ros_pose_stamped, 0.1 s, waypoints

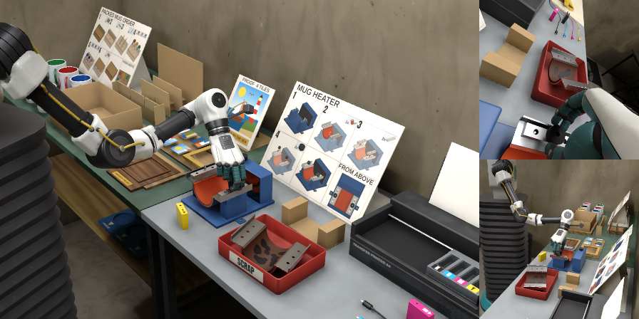R 410 -513 108, 0 0 -100, -53 -85 0, 24, tips 16 27 124, 23 68 125, 6 65 124, -10 43 56, -22 42 51. Base. Camera -769 -1297 952, 74 48 -48, 54 -84 0
pose: {position: {x: 0.4096, y: -0.5133, z: 0.1084}, orientation: {x: -0.961, y: 0.276, z: 0.001, w: 0.002}}
gripper: {position: 0.0240}
thumb: {thumb_x: 0.0159, thumb_y: 0.0275, thumb_z: 0.1240}
index: {index_x: 0.0233, index_y: 0.0677, index_z: 0.1248}
middle: {middle_x: 0.0057, middle_y: 0.0653, middle_z: 0.1240}
ring: {ring_x: -0.0098, ring_y: 0.0429, ring_z: 0.0556}
little: {little_x: -0.0220, little_y: 0.0421, little_z: 0.0511}
base: {forward: 0.0000, left: 0.0000, turn_left: 0.000}

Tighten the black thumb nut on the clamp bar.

pose: {position: {x: 0.4092, y: -0.5144, z: 0.1089}, orientation: {x: -0.997, y: -0.083, z: 0.001, w: 0.001}}
gripper: {position: 0.0272}
thumb: {thumb_x: 0.0161, thumb_y: 0.0250, thumb_z: 0.1240}
middle: {middle_x: 0.0057, middle_y: 0.0671, middle_z: 0.1239}
ring: {ring_x: -0.0099, ring_y: 0.0427, ring_z: 0.0557}
little: {little_x: -0.0213, little_y: 0.0412, little_z: 0.0512}
base: {forward: 0.0002, left: 0.0000, turn_left: -0.001}
